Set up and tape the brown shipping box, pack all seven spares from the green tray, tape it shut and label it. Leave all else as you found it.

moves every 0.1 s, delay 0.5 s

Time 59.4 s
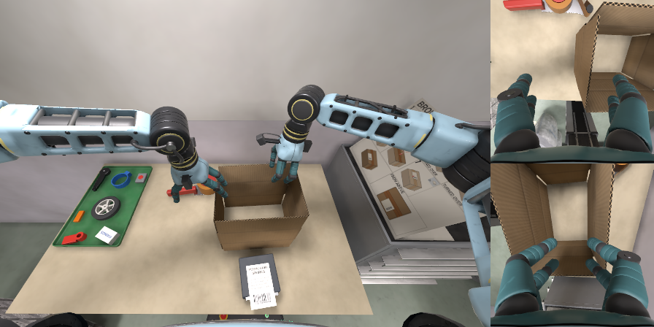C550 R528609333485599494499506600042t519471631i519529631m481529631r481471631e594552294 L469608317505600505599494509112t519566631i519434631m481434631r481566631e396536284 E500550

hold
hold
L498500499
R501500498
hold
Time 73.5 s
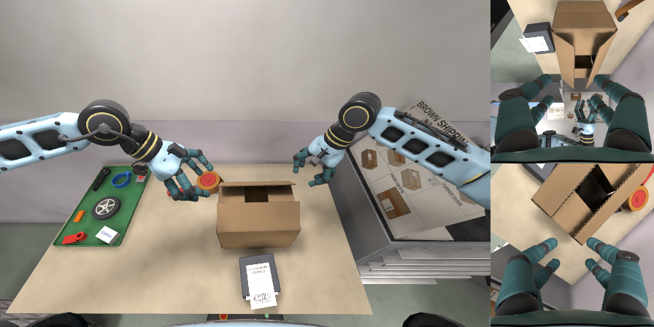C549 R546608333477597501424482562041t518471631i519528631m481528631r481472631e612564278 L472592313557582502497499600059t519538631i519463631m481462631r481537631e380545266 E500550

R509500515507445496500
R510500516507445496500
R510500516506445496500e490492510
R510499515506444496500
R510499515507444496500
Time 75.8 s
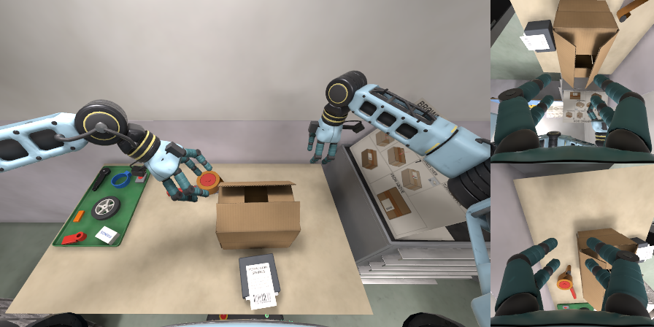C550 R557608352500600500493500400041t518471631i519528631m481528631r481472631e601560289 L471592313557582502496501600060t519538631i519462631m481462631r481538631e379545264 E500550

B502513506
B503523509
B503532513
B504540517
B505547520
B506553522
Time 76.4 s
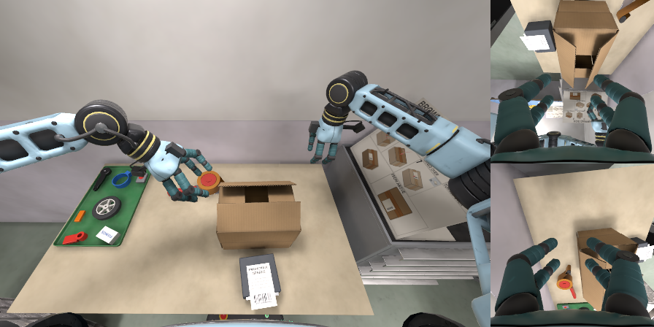C550 R557608352500600500493500400041t518471631i519528631m481528631r481472631e600560289 L471592313557582502496500600060t519538631i519462631m481462631r481538631e379545265 E500550

R500500499 B506557524
B506560526
B506563527
B507563527
B507562526
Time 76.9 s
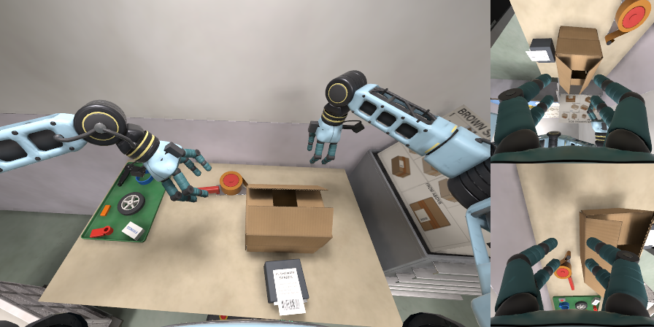C550 R557608352500600500493500400041t518471631i519528631m481528631r481472631e604560288 L471592313557582502496501600060t519538631i519462631m481462631r481538631e382545265 E500550

B506559525
B506555523
B505550521
B505543518
B504535515
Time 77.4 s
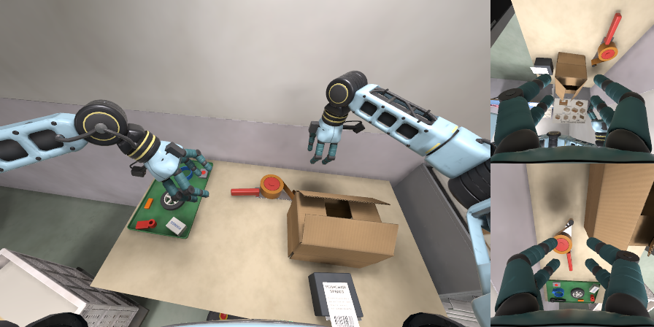C550 R558608352500600500493500400041t518471631i519528631m481528631r481472631e605560287 L471592313557582502496501600060t519538631i519462631m481462631r481538631e383545265 E500550

L503499499 B503526511
B502518507
B501508504
hold
hold
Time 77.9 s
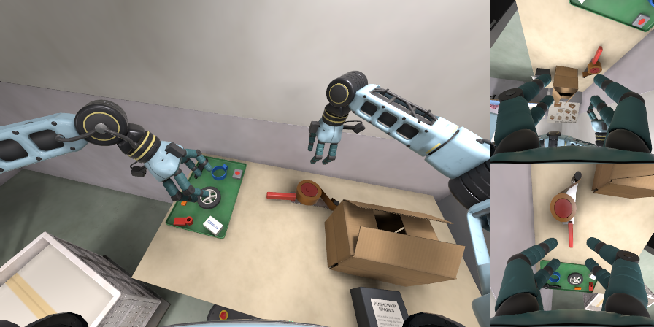C550 R558608352501600500493500400041t518471631i519528631m481528631r481472631e605560288 L472592313558582502496501600060t519538631i519462631m481462631r481538631e383545265 E500550

hold
hold
hold
R498520500
R500541501
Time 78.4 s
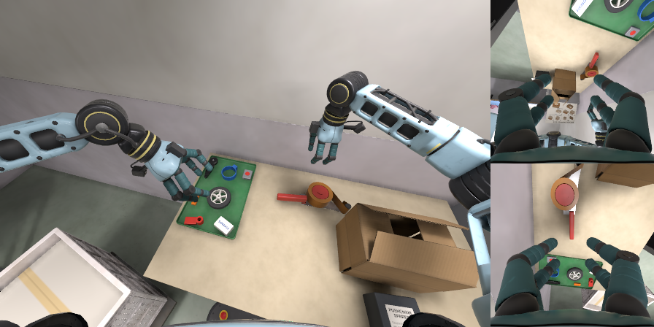C550 R558608352500600500493500400041t518471631i519528631m481528631r481472631e602560289 L472592313557582502496501600060t519538631i519462631m481462631r481538631e380545265 E500550

R502559501
R502563500
R500565499
R500565498
R499565498
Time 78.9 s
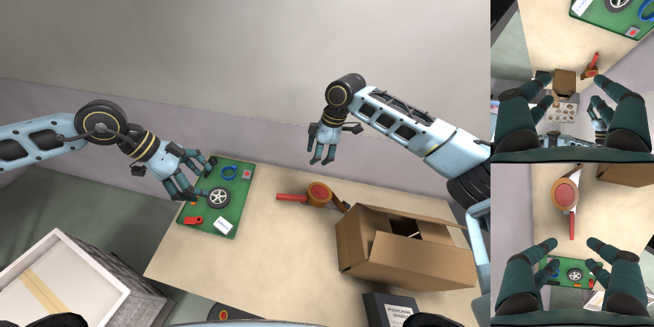C550 R558611352500600500493500400041t518471631i519528631m481528631r481472631e601560289 L471592313557582502496501600060t519538631i519462631m481462631r481538631e380545264 E500550

R499561499e486521501
R500543499
R501522499
hold
hold
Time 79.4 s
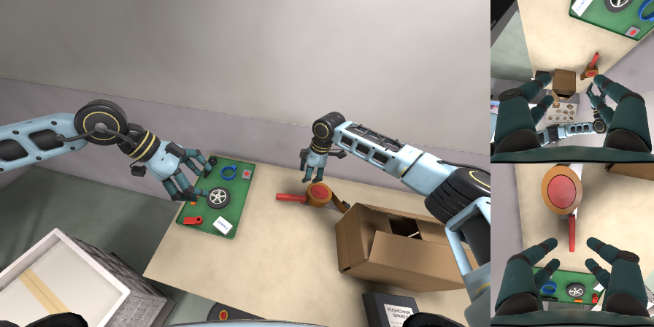C550 R558639353500600499493499400041t518471631i519528631m481528631r481472631e598571288 L471592313557582502496501600060t519538631i519462631m481462631r481538631e379545264 E500550

hold
hold
hold
hold
R500500500
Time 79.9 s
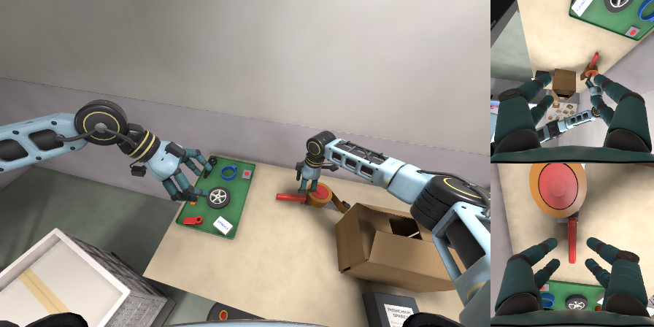C550 R558653353500600500493500400041t518471631i519528631m481528631r481472631e594577288 L471592313557582502496501600060t519538631i519462631m481462631r481538631e379545264 E500550

hold
hold
R500499499
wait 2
R500517499
R500535499
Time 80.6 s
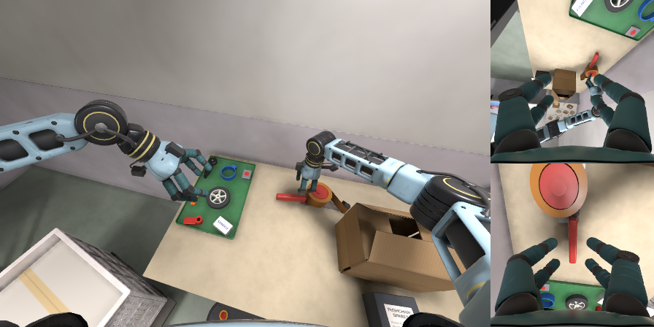C550 R558653353500600500493500400041t518471631i519528631m481528631r481472631e594577289 L471592313557582502496501600060t519538631i519462631m481462631r481538631e379545264 E500550

R501547499
R500547499
R500541498
R500535498
R500531498
R501527498
R501518498
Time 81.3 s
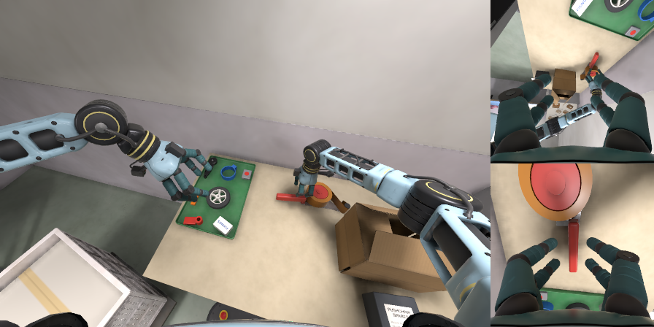C550 R558664353500600499493499400041t518471631i519528631m481528631r481472631e590581289 L471592313557582502496501600060t519538631i519462631m481462631r481538631e379545264 E500550

hold
R500502499
R500500499
hold
hold
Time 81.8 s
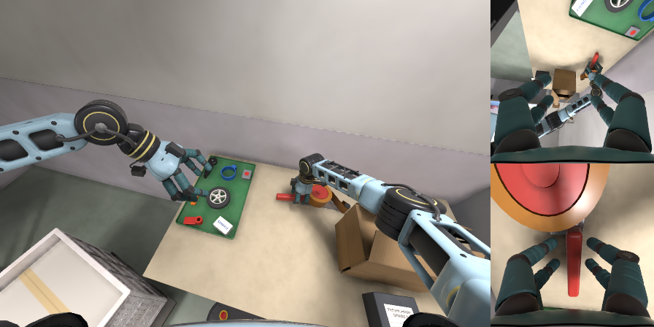C550 R558679353500600499493499400041t518471631i519528631m481528631r481472631e582587289 L471592313557582502496500600060t519538631i519462631m481462631r481538631e379545264 E500550

Rt500505500i500495500m500495500r500505500
hold
Rt500505500i500495500m500495500r500505500
Rt500506500i500495500m500495500r500505500
Rt500505500i500495500m500495500r500505500
Rt500506500i500495500m500495500r500505500
Rt500506500i500495500m500495500r500505500
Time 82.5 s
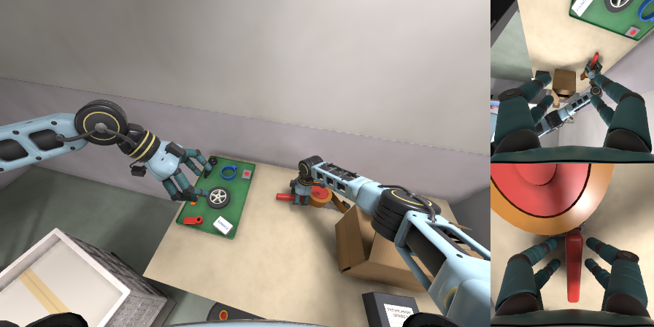C550 R558680353500600500493500400037t518474631i519526631m481526631r481474631e580589289 L471592313557582502496501600060t519538631i519462631m481462631r481538631e379545264 E500550

Rt500506500i500500499m500499500r500505500
Rt500506500i500501500r500505500
Rt500502499i500498499m500498499r500501499
Rt500512495i500479493m500479492r500517493
Rt500522488i500463481m500463480r500532481
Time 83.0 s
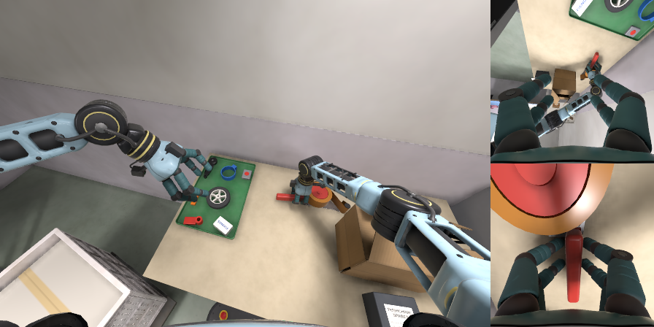C550 R558680353500600500493500400022t518482631i519520631m481520631r481481631e580588289 L471592313557582502496501600060t519538631i519462631m481462631r481538631e379545264 E500550

Rt500529482i500455470m500455469r500541471
Rm500457470
hold
hold
R500493499
R500484499
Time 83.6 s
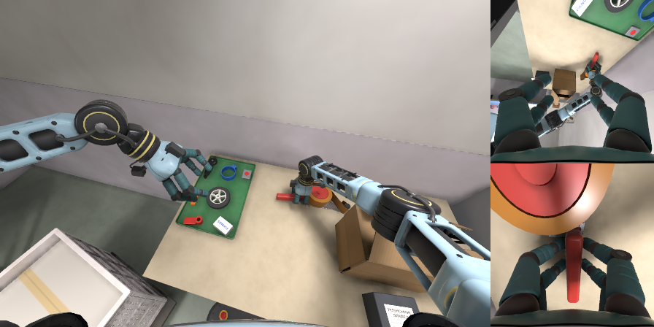C550 R558680353500600500493500400016t518486631i519518631m481517631r481486631e580588289 L471592313557582502496501600060t519538631i519462631m481462631r481538631e379545264 E500550

R500466499
R501445499e530475500
R501426499
R501418498
R503424503504505500500
R509441514513513501500
R515457525521520502500
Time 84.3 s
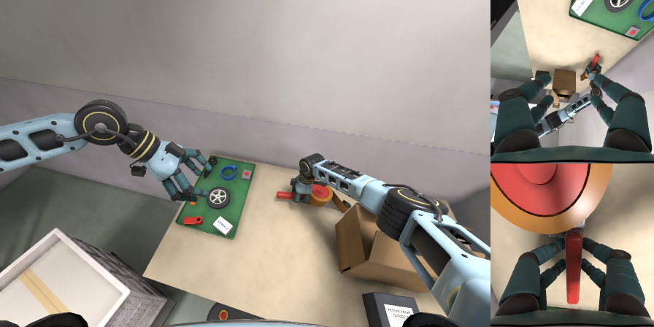C550 R558676353500600500493500400015t518487630i519518631m481517631r481486631e583587289 L471592313557582502496501600060t519538631i519462631m481462631r481538631e379545264 E500550

R518468532527525504500
R520469533530527506500
R520465529531527509500
R519459523532526512500
R518454519532525514500
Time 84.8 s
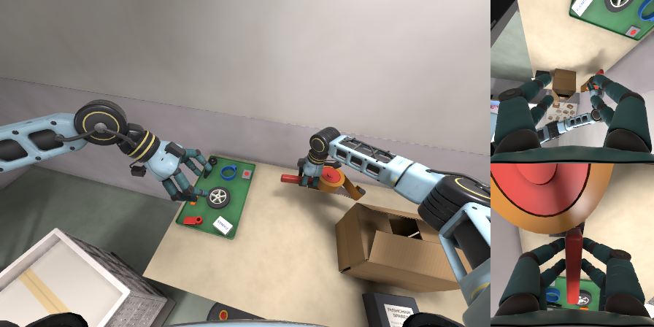C550 R559646355499600506487506401015t518487630i519518631m481517631r481486631e598574287 L471592313557582502496501600060t519538631i519462631m481462631r481538631e379545264 E500550

R516450513532523517500
R515444507531520520500
R513440499530517524500
R512437492529515527500
R511435486527512530500
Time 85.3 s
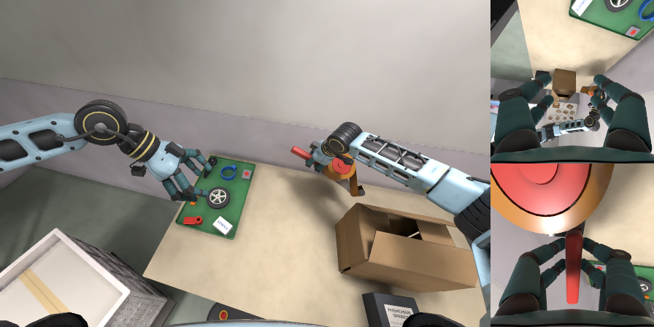C550 R567632369498588548449540424015t518487630i519518631m481517631r481486631e608572278 L471592313557582502496501600060t519538631i519462631m481462631r481538631e379545264 E500550

R510434481525509532500
R510434478522506534500
R511435477519503537500
R514438479516501539500
R517442484512499540500
